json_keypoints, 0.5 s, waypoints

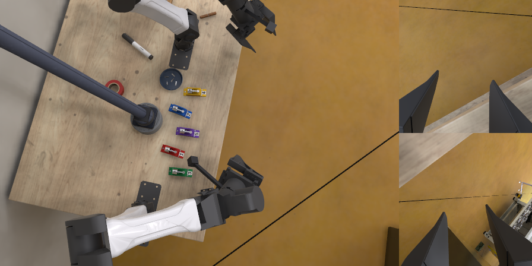R 301 -97 104, 36 53 -77, 15 78 61, 57. L 321 300 115, 56 -10 -82, -62 -71 -34, 75. Camera 212 -156 942, -3 16 -99, 98 20 0
{"right": {"points": [258.3, -160.9, 195.7, 295.8, -127.1, 80.3, 307.2, -67.1, 127.2]}, "left": {"points": [253.5, 312.7, 212.9, 291.6, 266.4, 98.6, 350.5, 333.8, 130.5]}}

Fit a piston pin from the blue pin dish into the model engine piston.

{"right": {"points": [244.2, -116.5, 184.3, 283.2, -71.6, 74.9, 266.4, -18.1, 111.3]}}
